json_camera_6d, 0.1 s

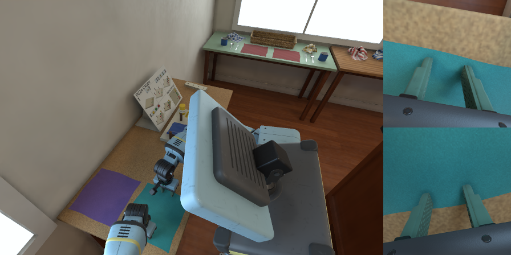R -122 329 1003, -2 72 70, -92 -28 27, 43. L -204 464 860, -3 72 69, -92 -29 27, 41. Base. Camera 1749, 3 -72 -69
{"right": {"position": [-0.122, 0.329, 1.003], "rotation": [-0.387, 0.637, -0.666, -0.922, -0.282, 0.266], "gripper": 0.043}, "left": {"position": [-0.204, 0.464, 0.860], "rotation": [-0.399, 0.624, -0.672, -0.917, -0.294, 0.271], "gripper": 0.041}, "base": [0.000, 0.000, 0.000]}

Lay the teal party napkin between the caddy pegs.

{"right": {"position": [-0.122, 0.331, 1.005], "rotation": [-0.387, 0.637, -0.667, -0.922, -0.282, 0.266], "gripper": 0.043}, "left": {"position": [-0.204, 0.466, 0.862], "rotation": [-0.399, 0.624, -0.672, -0.917, -0.294, 0.270], "gripper": 0.041}, "base": [0.000, 0.000, 0.000]}
